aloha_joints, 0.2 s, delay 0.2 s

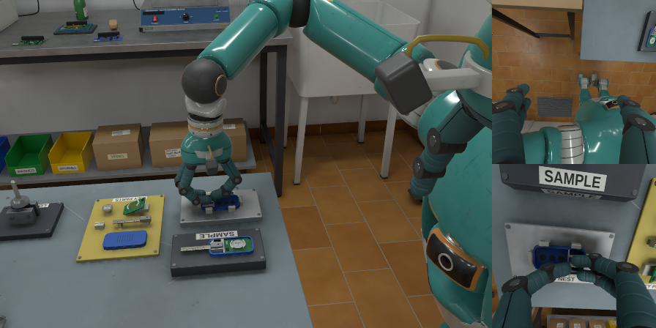R joints 138 82 -108 114 106 -73 46, 485 -243 20, 3 1 -100, 99 16 3, 3, tips 0 -12 130, 12 5 130, -12 11 131. L joints 164 86 -76 114 -37 115 -13, 301 219 310, 0 0 -100, 0 -100 0, 126, tips 0 75 145, 12 -74 147, -12 -74 147. Torso joints 355. Base. Camera 467 421 507, -7 -85 -53, -100 9 -2
[2.859, 1.500, -1.327, 1.990, -0.654, 2.010, -0.233, 1.00, 0.000, 0.075, 0.145, 0.012, -0.074, 0.147, -0.012, -0.074, 0.147, 2.416, 1.427, -1.889, 1.988, 1.847, -1.274, 0.800, 0.02, 0.000, -0.012, 0.130, 0.012, 0.005, 0.130, -0.012, 0.011, 0.131, 0.355, 0.000, 0.000, 0.000]

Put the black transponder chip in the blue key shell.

[2.859, 1.500, -1.327, 1.990, -0.654, 2.010, -0.234, 1.00, 0.000, 0.075, 0.145, 0.012, -0.074, 0.147, -0.012, -0.074, 0.147, 2.417, 1.426, -1.889, 1.988, 1.847, -1.274, 0.800, 0.11, 0.000, -0.019, 0.130, 0.012, 0.014, 0.130, -0.012, 0.017, 0.131, 0.355, 0.000, 0.000, 0.000]
